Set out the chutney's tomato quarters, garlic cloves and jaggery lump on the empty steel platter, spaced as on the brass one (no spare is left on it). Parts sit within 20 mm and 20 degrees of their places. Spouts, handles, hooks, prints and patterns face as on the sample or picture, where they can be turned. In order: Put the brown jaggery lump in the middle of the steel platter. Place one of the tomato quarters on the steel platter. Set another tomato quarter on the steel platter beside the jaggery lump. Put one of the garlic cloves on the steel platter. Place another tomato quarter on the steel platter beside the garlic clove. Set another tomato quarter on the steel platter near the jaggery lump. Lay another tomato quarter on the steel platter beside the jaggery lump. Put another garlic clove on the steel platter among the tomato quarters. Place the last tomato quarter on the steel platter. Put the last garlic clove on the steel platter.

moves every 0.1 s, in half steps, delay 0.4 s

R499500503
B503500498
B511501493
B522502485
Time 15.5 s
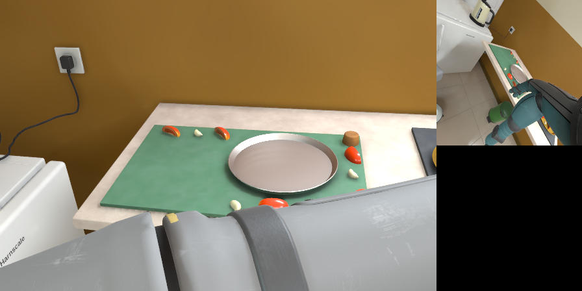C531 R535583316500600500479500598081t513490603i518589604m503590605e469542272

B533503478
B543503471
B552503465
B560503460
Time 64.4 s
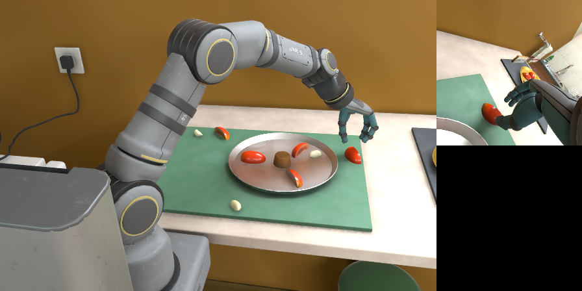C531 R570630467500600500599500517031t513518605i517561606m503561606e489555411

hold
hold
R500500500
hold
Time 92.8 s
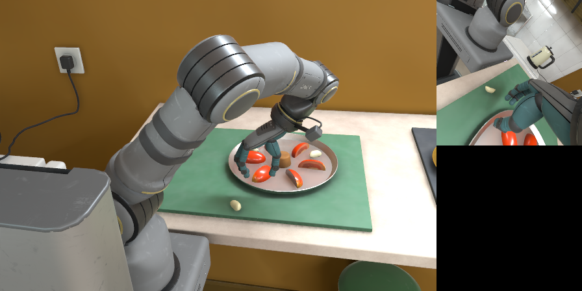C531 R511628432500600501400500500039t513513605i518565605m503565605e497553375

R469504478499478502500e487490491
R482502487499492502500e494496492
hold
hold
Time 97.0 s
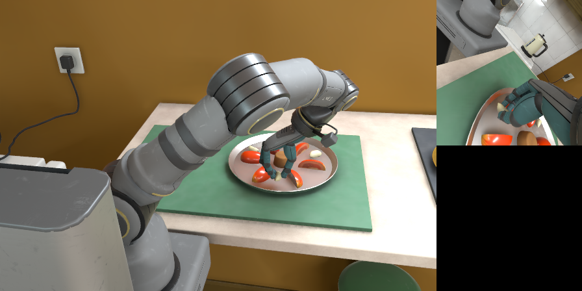C531 R523635440499600500402499519009t513527604i518548606m503549605e505560379

hold
Rt500503499i500498499m500499500
R500504500t500501500i500501500m500500501
Rt500499500m500501500
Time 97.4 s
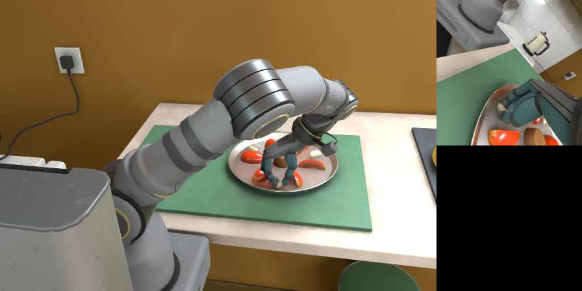C531 R523639440500600500402500519009t513527604i518548606m503548605e507563380

Rt500499500i500502500m500502500
Rt500498500i500503500m500503500
R499498502t500498500i500503500m500504500
R499488502500502500500t500492500i500512500m500510500
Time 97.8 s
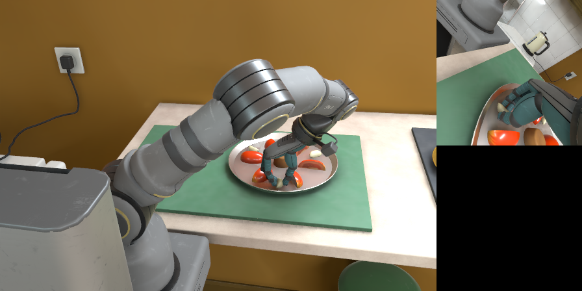C531 R523639440500600500402500519011t513525605i518548606m503549606e507563380

R500472500t500486500i500515500m500513500
R501448498t500487500i500515500m500513500
R502426494t500493500m500510500
R506406481
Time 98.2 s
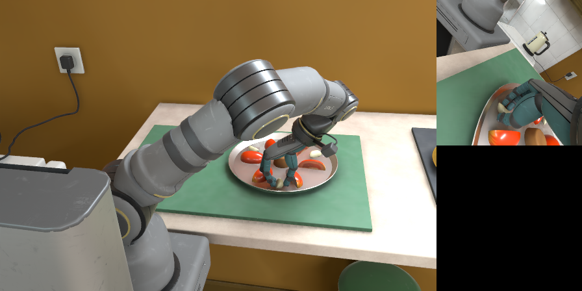C531 R523639440500600500402500519017t512523605i518552606m503552605e507563380

R510398464
R517408441
R523426422e466476463
R526456409
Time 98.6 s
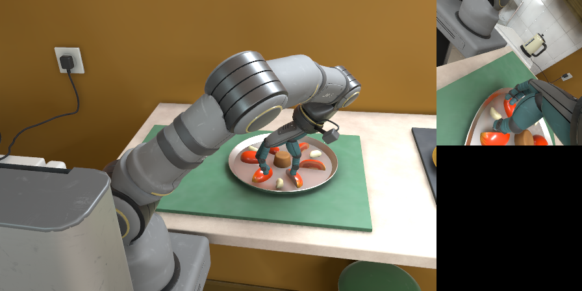C531 R524629439500600500402500520044t512510605i518567606m503567605e505560379

R524480407
R522496419
R519500432
R516500451
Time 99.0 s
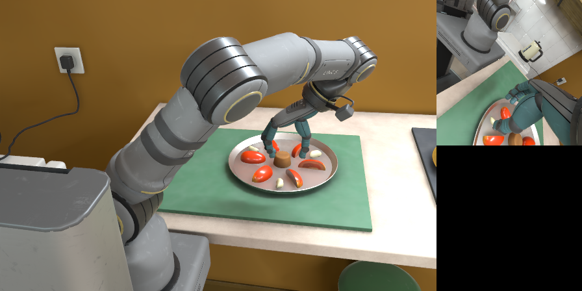C531 R527614429500600501402500520045t512510605i518568606m503568605e498553375

R512500465
R506500481
hold
hold
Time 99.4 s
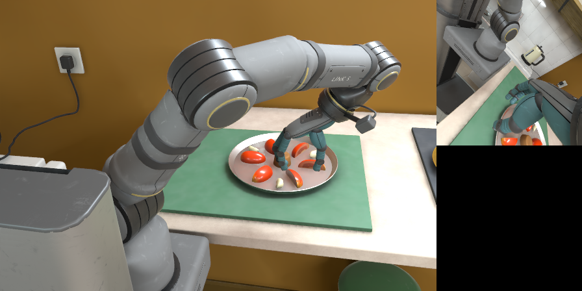C531 R531613414500600501402500520045t512510605i518568606m503568605e494552369

hold
hold
hold
hold
